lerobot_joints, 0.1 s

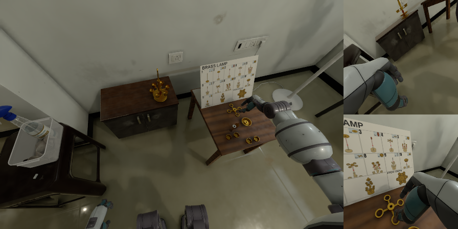R joints 31 44 0 90 35 -44 48, 697 -554 481, 23 31 -92, 81 -59 0, 23, tips 21 28 153, 22 88 155, 8 54 93. L joints -22 15 9 116 21 -23 -4, 200 339 336, -1 0 -100, -100 0 1, 45, tips 21 -25 153, 30 -91 154, 6 -91 154. Torso joints 280. Base. Head -7 58. Camera 246 -8 1214, 52 -6 -85, -12 -99 0
{"right_j1.pos": 31.1, "right_j2.pos": 43.7, "right_j3.pos": 0.4, "right_j4.pos": 90.2, "right_j5.pos": 34.5, "right_j6.pos": -43.6, "right_j7.pos": 48.0, "right_grip.pos": 19, "right_thumb_x.pos": 21.1, "right_thumb_y.pos": 28.0, "right_thumb_z.pos": 153.0, "right_index_x.pos": 22.5, "right_index_y.pos": 88.5, "right_index_z.pos": 154.7, "right_middle_x.pos": 8.4, "right_middle_y.pos": 53.8, "right_middle_z.pos": 92.7, "left_j1.pos": -22.1, "left_j2.pos": 14.5, "left_j3.pos": 9.2, "left_j4.pos": 116.1, "left_j5.pos": 21.0, "left_j6.pos": -22.7, "left_j7.pos": -4.3, "left_grip.pos": 38, "left_thumb_x.pos": 21.3, "left_thumb_y.pos": -25.0, "left_thumb_z.pos": 152.7, "left_index_x.pos": 29.8, "left_index_y.pos": -90.7, "left_index_z.pos": 154.5, "left_middle_x.pos": 5.8, "left_middle_y.pos": -91.2, "left_middle_z.pos": 154.2, "t1.pos": 280.1, "forward.pos": 0.0, "left.pos": 0.0, "turn_left.pos": 0.0, "pan.pos": -7.0, "tilt.pos": 58.1}

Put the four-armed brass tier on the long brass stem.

{"right_j1.pos": 31.4, "right_j2.pos": 43.3, "right_j3.pos": 0.1, "right_j4.pos": 89.9, "right_j5.pos": 33.9, "right_j6.pos": -43.6, "right_j7.pos": 48.1, "right_grip.pos": 19, "right_thumb_x.pos": 21.0, "right_thumb_y.pos": 28.5, "right_thumb_z.pos": 152.9, "right_index_x.pos": 22.4, "right_index_y.pos": 88.5, "right_index_z.pos": 154.7, "right_middle_x.pos": 8.3, "right_middle_y.pos": 53.9, "right_middle_z.pos": 92.9, "left_j1.pos": -22.1, "left_j2.pos": 14.5, "left_j3.pos": 9.2, "left_j4.pos": 116.1, "left_j5.pos": 21.0, "left_j6.pos": -22.8, "left_j7.pos": -4.3, "left_grip.pos": 38, "left_thumb_x.pos": 21.4, "left_thumb_y.pos": -24.8, "left_thumb_z.pos": 152.8, "left_index_x.pos": 29.8, "left_index_y.pos": -90.7, "left_index_z.pos": 154.4, "left_middle_x.pos": 5.8, "left_middle_y.pos": -91.2, "left_middle_z.pos": 154.1, "t1.pos": 280.1, "forward.pos": 0.1, "left.pos": 0.0, "turn_left.pos": 0.0, "pan.pos": -6.8, "tilt.pos": 58.1}
